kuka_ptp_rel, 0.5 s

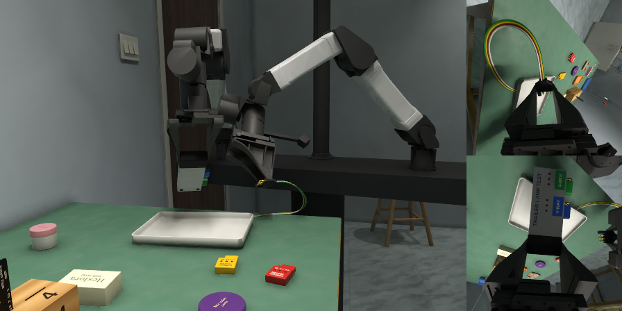R joints 20 40 57 68 88 -18, 499 -150 161, 23 12 -97, -61 79 -5, 60. L joints 57 42 78 44 133 -1, 404 -16 101, 68 20 -71, 53 54 65, 30. Camera 1193 294 293, -88 -44 -16, -44 90 -3

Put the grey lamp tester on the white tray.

R: PTP_REL {A1 3.60, A2 -1.32, A3 -1.63, A4 -3.20, A5 -2.76, A6 12.84}
R: GRIP(54.8)
L: PTP_REL {A1 5.56, A2 -2.97, A3 7.46, A4 -7.45, A5 3.88, A6 -14.24}
L: GRIP(25.9)
